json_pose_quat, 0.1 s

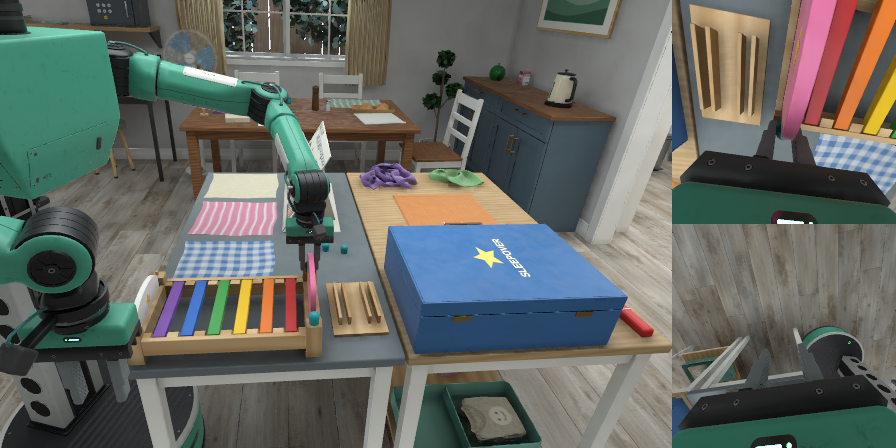R 519 -442 239, 0 -1 -100, -95 -32 0, 40. L 641 104 105, 0 1 -100, -95 -31 -1, 22. Base. Camera 872 -750 688, -17 87 -47, 98 21 4
{"right": {"position": [0.519, -0.442, 0.239], "rotation": [0.003, 0.812, -0.584, 0.001], "gripper": 0.040}, "left": {"position": [0.641, 0.104, 0.105], "rotation": [0.005, -0.809, 0.588, 0.001], "gripper": 0.022}, "base": [0.000, 0.000, 0.000]}

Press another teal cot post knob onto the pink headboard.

{"right": {"position": [0.520, -0.442, 0.239], "rotation": [0.004, 0.812, -0.584, 0.001]}, "left": {"position": [0.640, 0.104, 0.096], "rotation": [0.004, -0.809, 0.588, 0.003], "gripper": 0.000}}
